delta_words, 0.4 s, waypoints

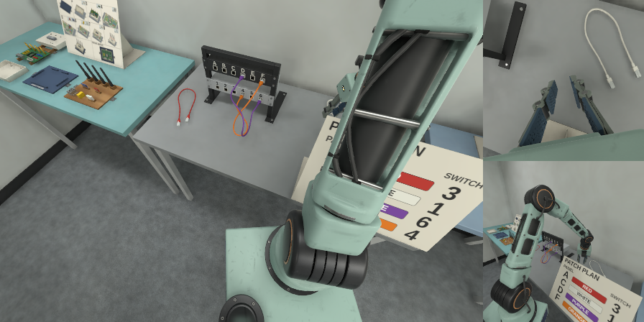R 335 511 531, -6 95 31, 99 1 16, 30. Base. Camera 642, 0 85 53, 100 0 0

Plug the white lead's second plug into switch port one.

R right 136 down 61 near 20 tipaway 2 ccw 13 tipright 1 B500500500
